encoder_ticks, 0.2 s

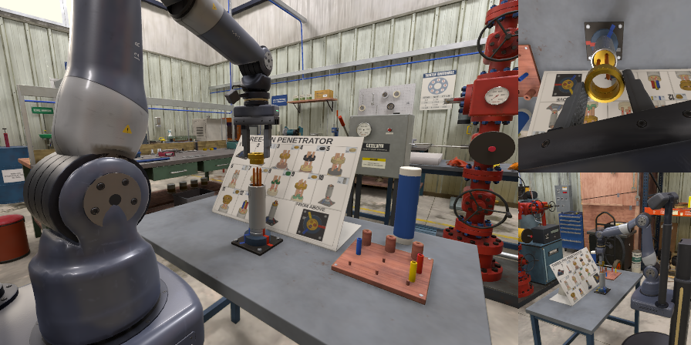R joints -6 16 89 0 75 -10, 450 39 255, 0 0 -100, -27 96 0, 46. Torso joints 421. Base. Camera -39 -364 319, 76 62 -18, 63 -78 -1
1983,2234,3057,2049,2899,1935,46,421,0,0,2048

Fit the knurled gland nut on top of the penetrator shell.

1984,2249,3085,2049,2856,1934,40,421,0,0,2048
